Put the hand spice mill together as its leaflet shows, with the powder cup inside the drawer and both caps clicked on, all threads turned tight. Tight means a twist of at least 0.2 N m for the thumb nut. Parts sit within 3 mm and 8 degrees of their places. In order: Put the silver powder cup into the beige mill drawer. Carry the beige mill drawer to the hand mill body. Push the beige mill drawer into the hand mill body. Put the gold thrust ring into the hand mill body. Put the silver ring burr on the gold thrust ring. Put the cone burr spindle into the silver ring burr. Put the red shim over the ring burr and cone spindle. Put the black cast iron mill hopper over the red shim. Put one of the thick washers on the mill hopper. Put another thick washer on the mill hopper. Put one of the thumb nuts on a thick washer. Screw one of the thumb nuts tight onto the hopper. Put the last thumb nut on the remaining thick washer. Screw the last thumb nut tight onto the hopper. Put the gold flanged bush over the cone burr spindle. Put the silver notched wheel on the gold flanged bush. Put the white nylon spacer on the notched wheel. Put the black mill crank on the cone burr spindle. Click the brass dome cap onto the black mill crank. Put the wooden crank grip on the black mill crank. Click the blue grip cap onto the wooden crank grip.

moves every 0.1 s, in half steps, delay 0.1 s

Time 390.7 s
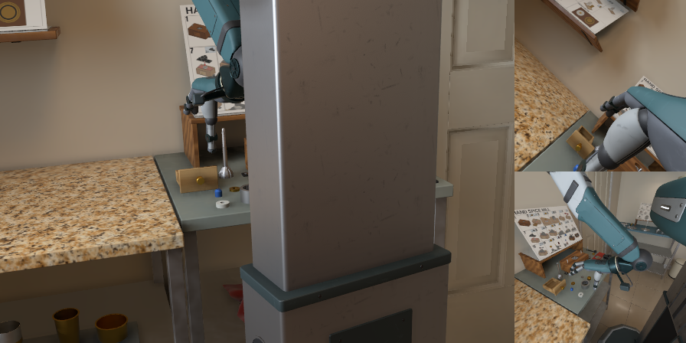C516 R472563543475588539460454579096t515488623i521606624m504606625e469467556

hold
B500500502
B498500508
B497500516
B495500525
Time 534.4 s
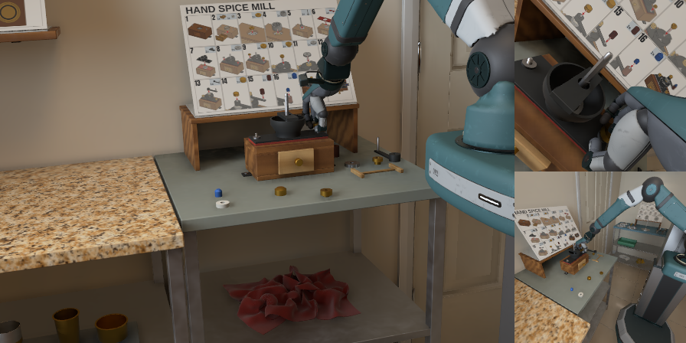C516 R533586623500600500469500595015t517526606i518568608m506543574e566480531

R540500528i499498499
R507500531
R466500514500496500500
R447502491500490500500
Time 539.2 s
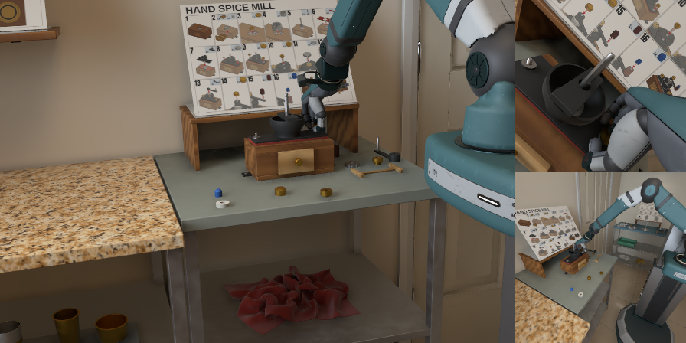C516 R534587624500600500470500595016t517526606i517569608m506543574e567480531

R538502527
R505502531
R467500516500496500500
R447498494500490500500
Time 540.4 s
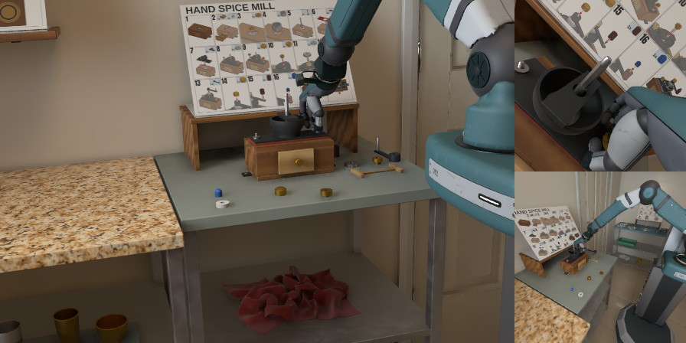C516 R531587626500600500469500595015t518526606i517568608m506543574e566482532

R536500482500504500500
R555500508500510500500
R541502527
R507500531
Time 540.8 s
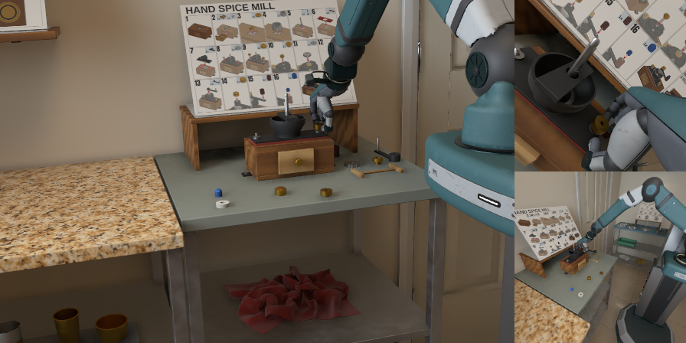C516 R539587626500600500473500596015t518526606i517569608m506543574e569481532

R466500514500496500500
R445500492500490500500
R462500473
R493502473
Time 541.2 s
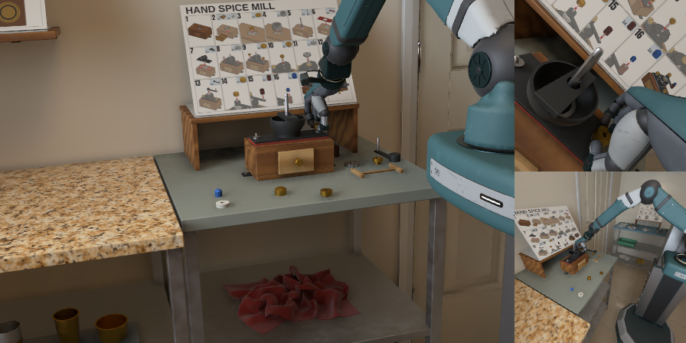C516 R531587626500600500469500595015t517525606i517568608m506543574e566482532

R535502487500504500500
R556498507500510500500
R537500525
R505500531
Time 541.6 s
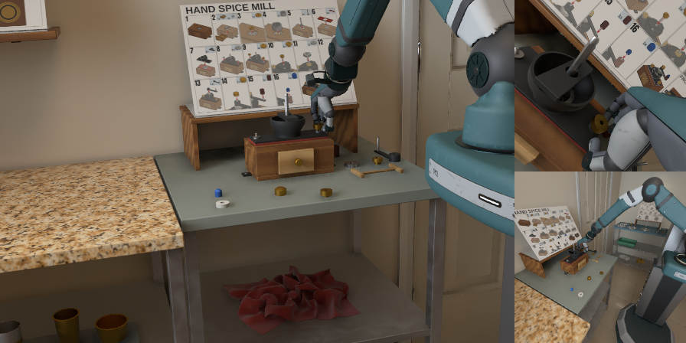C516 R538587625500600500473500596016t517526606i517569608m506543574e568480531

R467500516500496500500
R447500491500490500500
R462498473
R492502471
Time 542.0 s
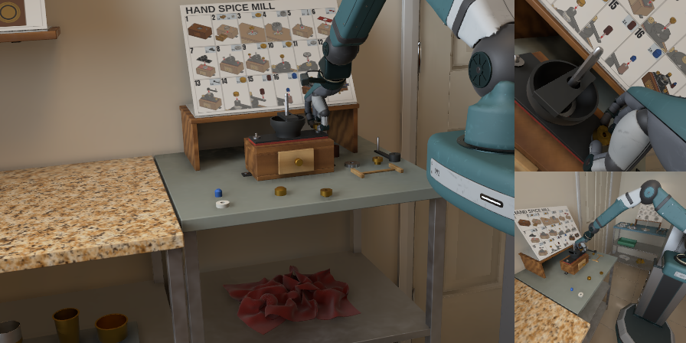C516 R532587626500600500469500595016t516525607i517568608m506543574e566483533

R534502486500504500500
R555498508500510500500
R538500527
R505500531
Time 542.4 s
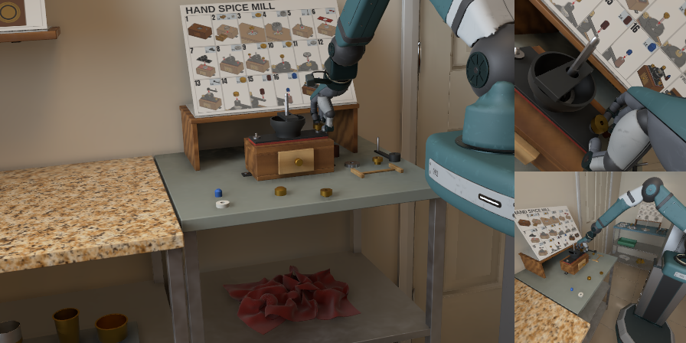C516 R539587626500600500473500596015t517526606i517569608m506543574e569481532

R469500515500496500500
R447500491500490500500
R462498473
R490502472
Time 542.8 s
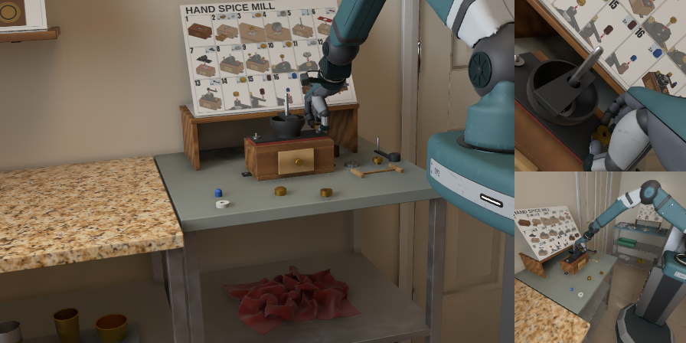C516 R532587626500600500469500595016t516525607i517568608m506543574e566483533

R534502486500504500500
R556498507500510500500
R538500527
R505500531
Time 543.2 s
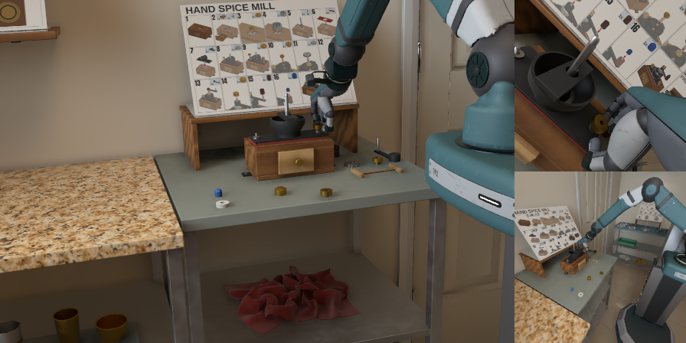C516 R539587626500600499473501596015t517526606i517569608m506543574e569481532

R467500516500496500500
R447500491500492500500
R462500473503492500500
R490502472
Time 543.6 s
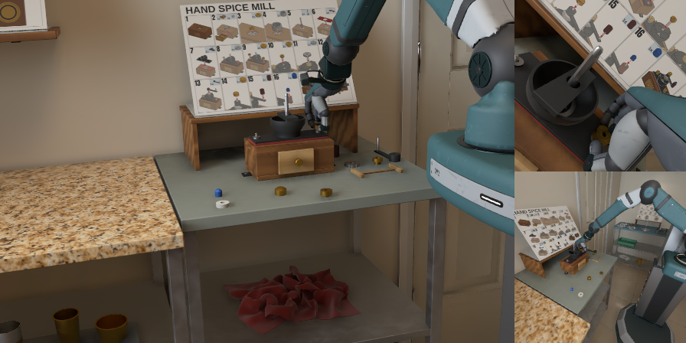C516 R532587626500600500469500595016t516525607i517568608m506543574e566483533

R534502486500504500500
R556496507500510500500
R538500527
R505502531
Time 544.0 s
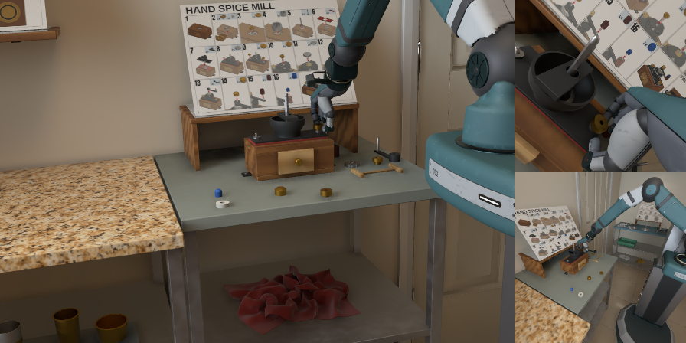C516 R539587626500600500473500596015t517526606i517569608m506543574e569481532

R466500514500496500500
R447500491500492500500
R462498473
R492500471
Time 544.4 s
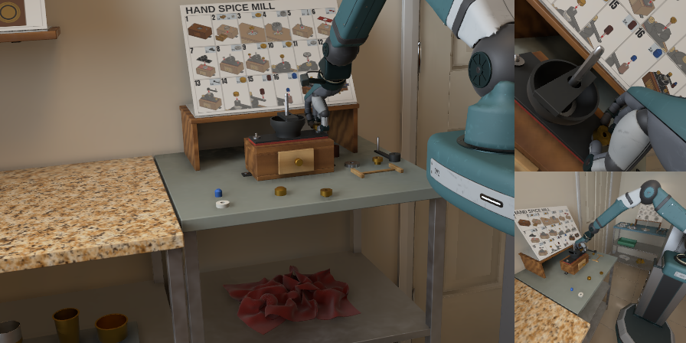C516 R532587626500600500469500595015t517525606i517568608m506543574e566482532

R534502486500504500500
R555498508500508500500
R538502527
R505502531
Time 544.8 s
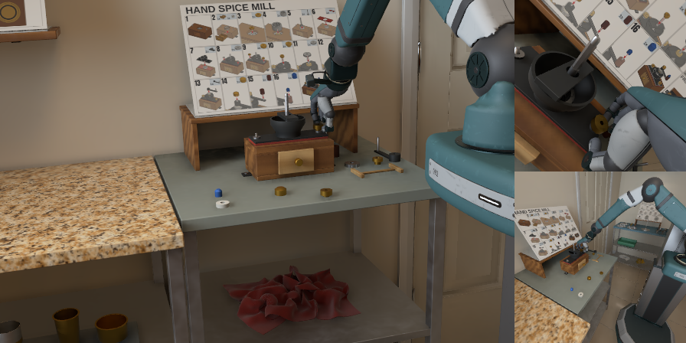C516 R539587626500600500472500596015t517526606i517569608m506543574e569481532

R469500515500496500500
R447498491500492500500
R462498473
R492500471
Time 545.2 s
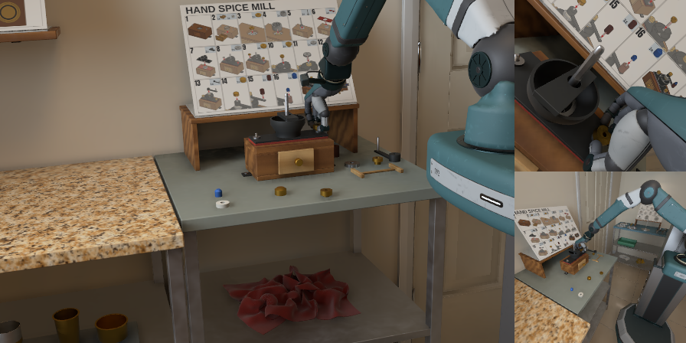C516 R532587626500600500469500595015t517525606i517568608m506543574e566482532

R534502486500504500500
R555498508500508500500
R538502527500508500500
R505502531500502500500
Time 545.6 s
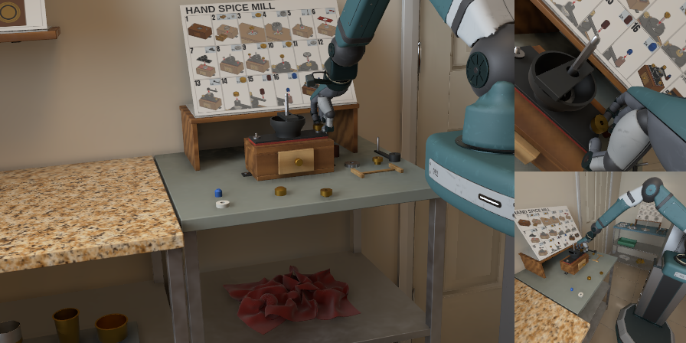C516 R539587626500600500473500596015t517526606i517569608m506543574e569481532

R467500516500496500500
R447498494500492500500
R460498482
R486500488
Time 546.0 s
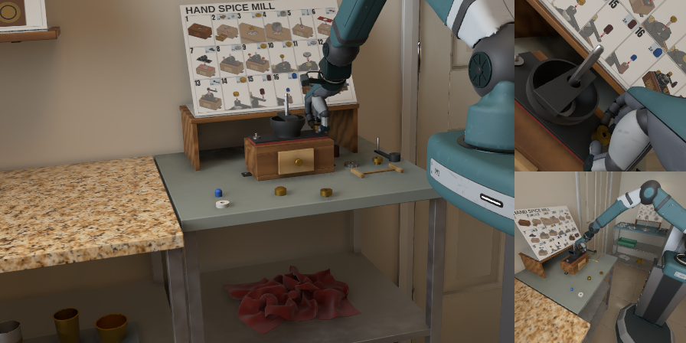C516 R532587626500600500469500595016t517525607i517568608m506543574e566482533

R515502494
R528498502500504500500
R520498503
hold
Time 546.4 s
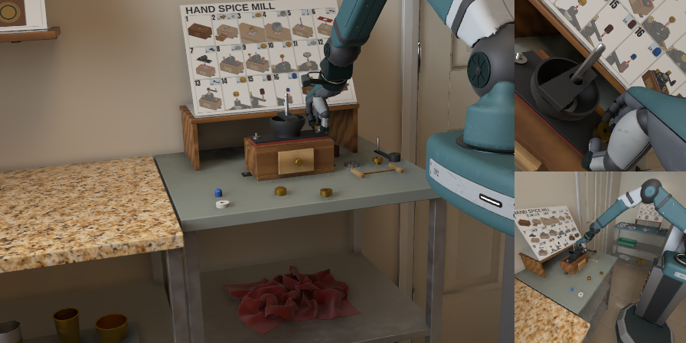C516 R535587626500600500471500596015t517526606i517568608m506543574e567482532

hold
hold
hold
R488500496500498500500
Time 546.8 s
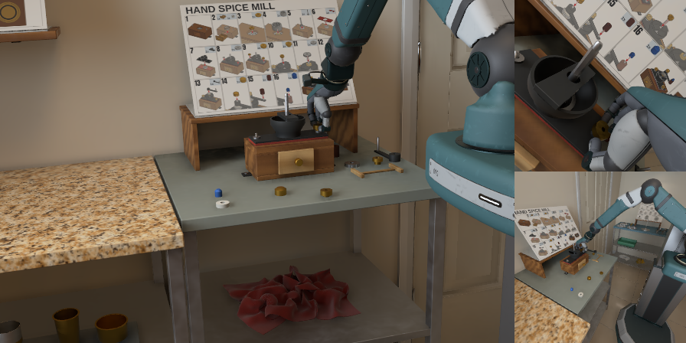C516 R535587626500600500471500596015t517526606i517568608m506543574e567481532

R477500492500496500500
R482500485500496500500
R499500484
R528500495500504500500
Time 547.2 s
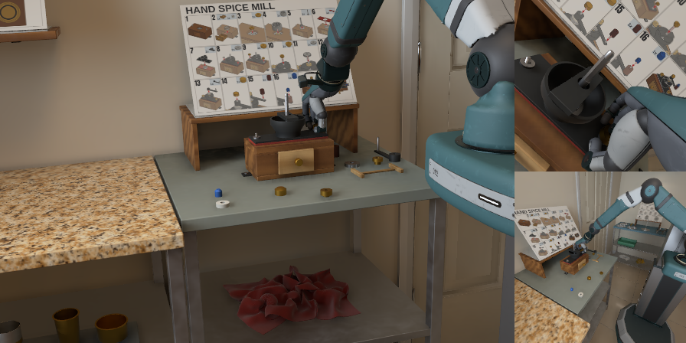C516 R532587624500600500469500595015t517526606i517568608m506543574e566480531

R550500512500510500500
R538502527
R509500530
R469500515500496500500
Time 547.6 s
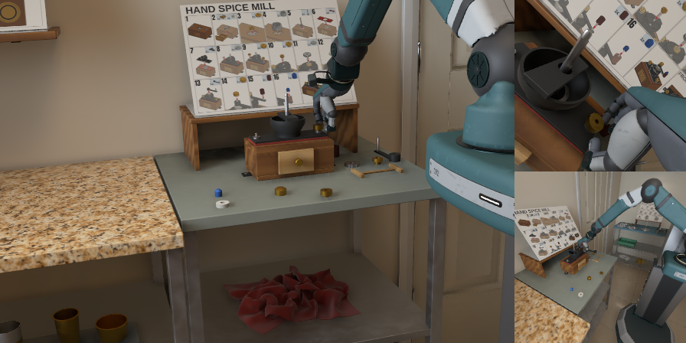C516 R539587627500600500473500596015t517526606i517568608m506543574e569481532

R445500492500492500500
R462500473500492500500
R493502473
R534502486500504500500
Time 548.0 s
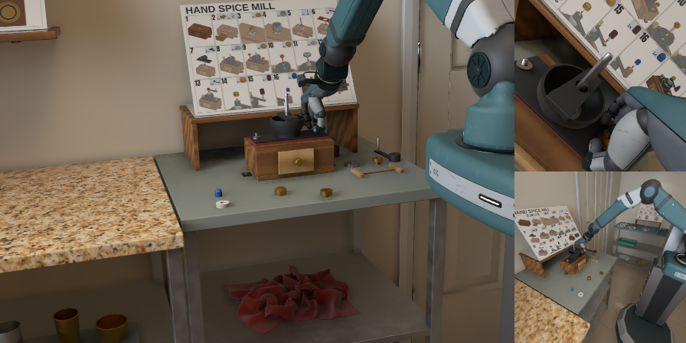C516 R532588624501600500469501595015t517526606i517568608m506543574e566481532

R555496508501510502500
R538500527
R506502530
R468502513500496500500
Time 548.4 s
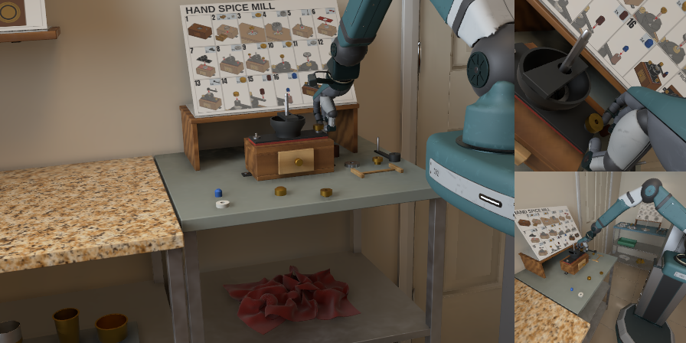C516 R538587628500600500473500596015t517526606i517568608m506543574e568482533

R445500492500490500500
R462498473
R493500473
R534502486500504500500
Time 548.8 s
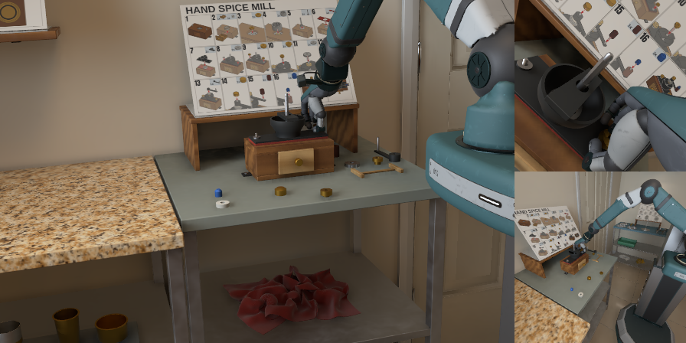C516 R532588624501600500469500595015t517526606i517568608m506543574e566481531

R555498508500510500500
R538502527
R507502531
R469500515500496500500
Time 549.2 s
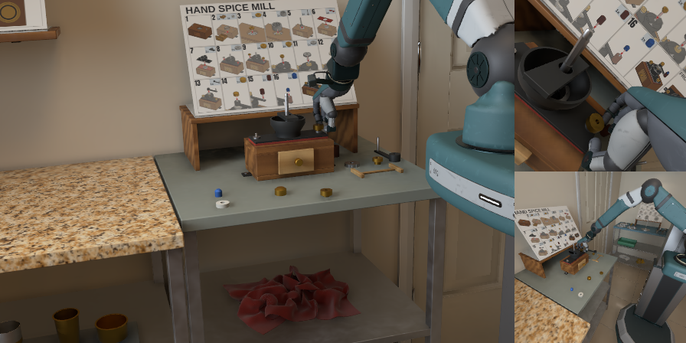C516 R538588628500600500473500596015t517526606i517568608m506543574e568482533

R447498491500492500500
R459498473500492500500
R490500472
R534502486500504500500
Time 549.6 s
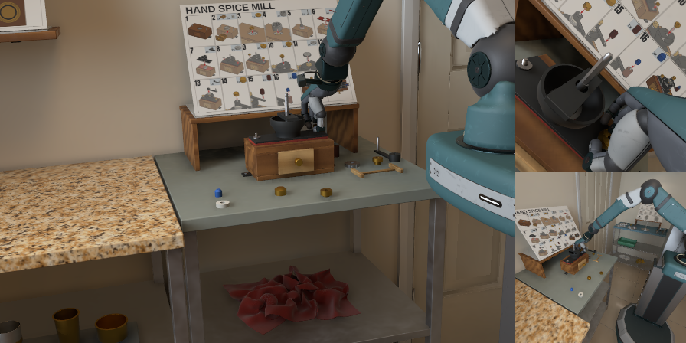C516 R532588624501600499469501595015t517526606i517568608m506543574e566481532

R557498509501510502500
R540502526
R506502530
R467500516500496500500
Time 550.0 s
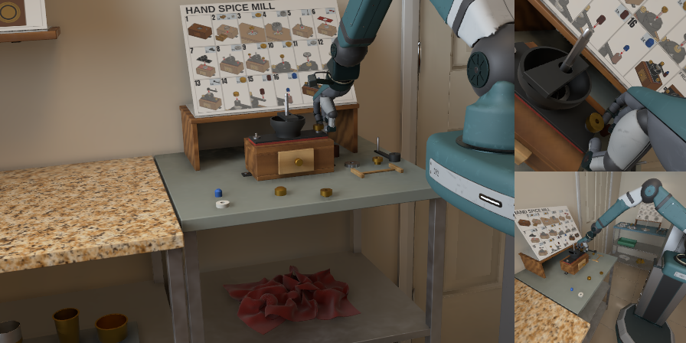C516 R538588628500600500473500596015t517526606i517568608m506543574e568482533

R447500494500492500500
R460498482500492500500
R482500485
R514504495500502500500t503501500
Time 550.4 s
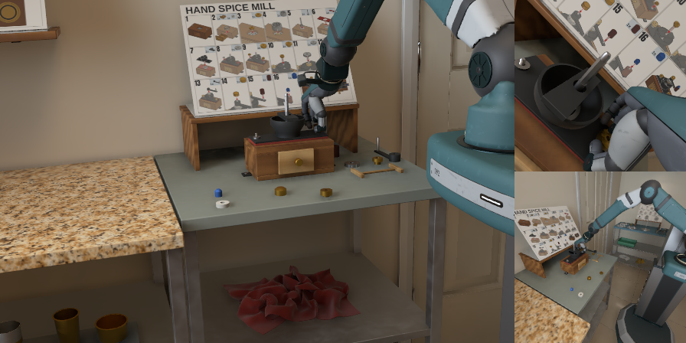C516 R531588626501600500469501595015t517526606i517568608m506543574e566482532

R531498503501506502500t501500500
R522498504500504500500
R507500503t499500500
hold
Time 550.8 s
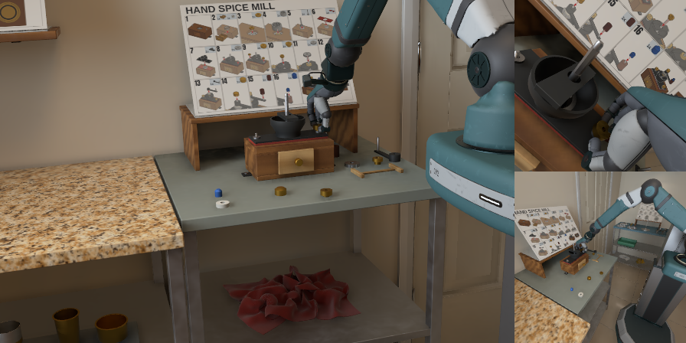C516 R535588626500600500471500596015t518526606i517568608m506543574e567482532

hold
hold
hold
R499498498507476485500t500499500i500501500
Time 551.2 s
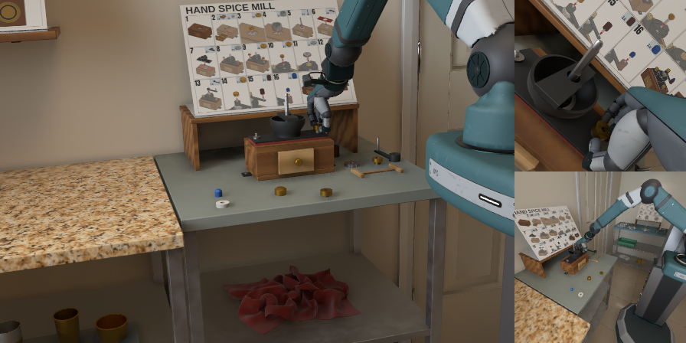C516 R535588626500600500471500596015t517526606i517568608m506543574e567482532

R499496498514454468500
R497498500520444462500
R497500500522448465500
R498500501516468477500
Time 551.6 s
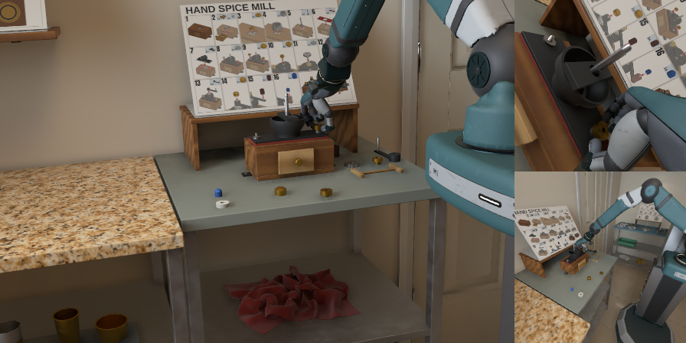C516 R536587627521596517439500579016t517525606i517569608m506544574e566481531

R500498500506488491500
hold
hold
Rt501505500i501495500
hold
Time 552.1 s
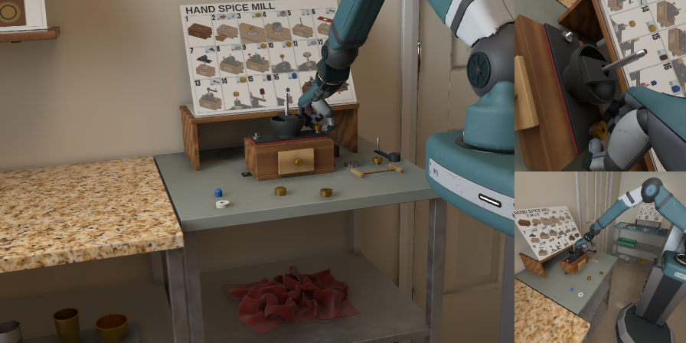C516 R536587627524595520435500576016t517525606i517569608m506544574e566481531

Ri500495500
Rt500498500
Rt500504498i501494497m500500499
Rt500511495i502488494m500500497
Rt501517492i503484491
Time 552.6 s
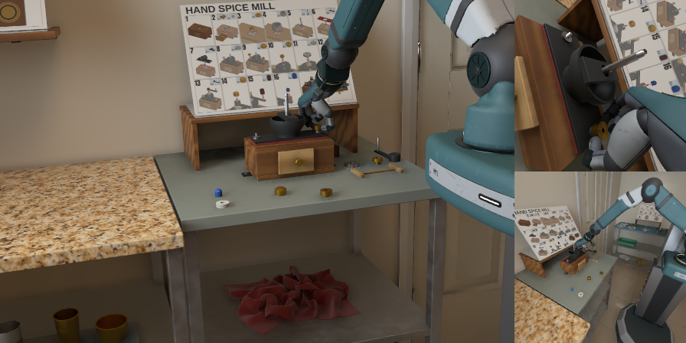C516 R536587627524595520435500576011t518528606i518564608m506543574e566481531

R499500498t501515493i503485492m500500497
Rt502516493i503483492m500500497
Rm500500497
Rm500500497
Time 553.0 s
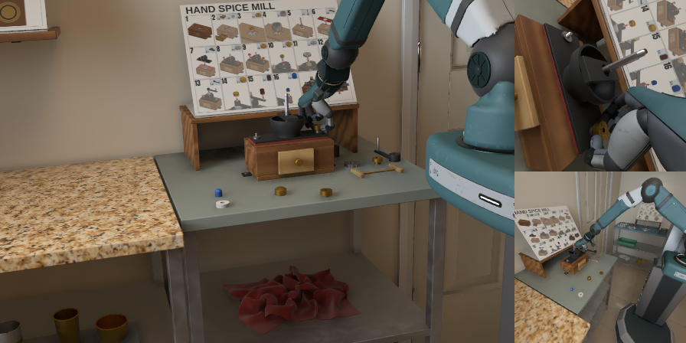C516 R536587627524595520435500576008t518530606i521563608m507544569e566481531

Ri500483491m500500497
hold
R499502498496508505500m500500497
R500502497487524516500
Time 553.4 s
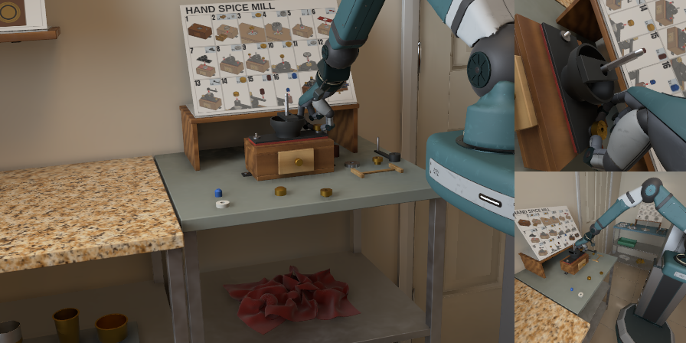C516 R536587627523596519437500578008t518530607i525562608m507544565e566481531

R500502497483536524500t502517491m500501498
R499502498482540527500
R499500498485540528500
R499500498488542528500t506516491i496484490m500501499
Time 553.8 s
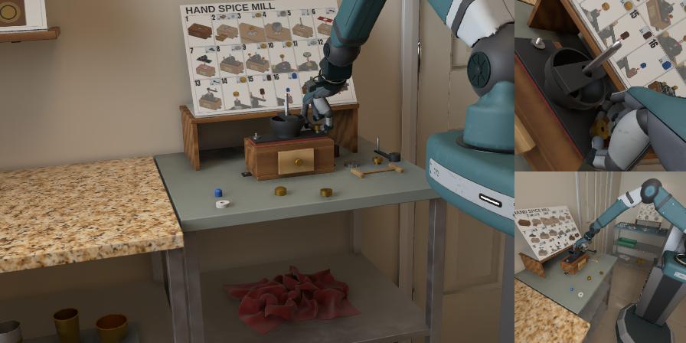C516 R536587626510599505457500590007t514531606i526561608m507545563e567481532

R500500500491542529500
R501500502493542529500
R504500502495542531500
R506500501497542531500t509516491i503484491
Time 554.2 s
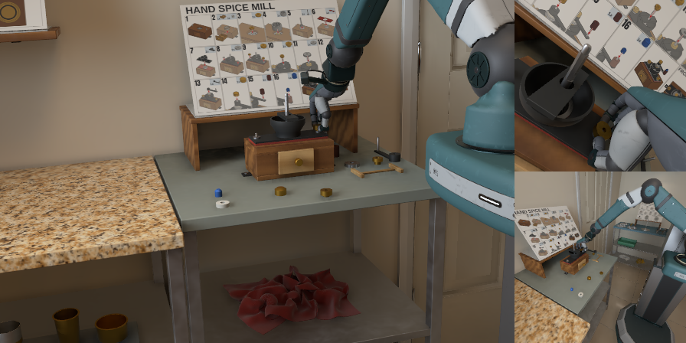C516 R534587626486599498489500599008t513531606i518563608m506545563e568481532

R506500501500542534500
R506500501503542535500
R506500501502532528500
R506498501500516514500t509515493
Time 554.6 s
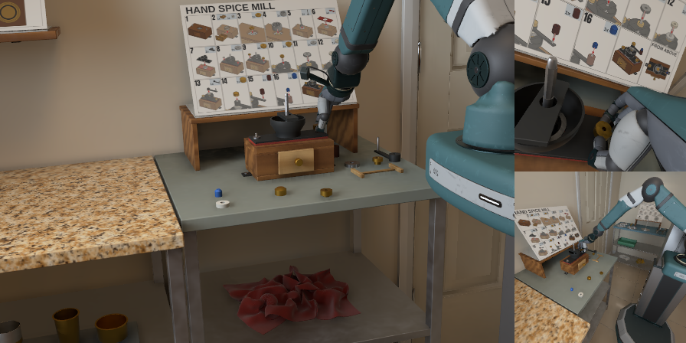C516 R533587626465593506516500599008t513532605i518564608m506545563e568480531

R507498503501506504500
hold
hold
R500500500500500500500
Rt510515494i503483490
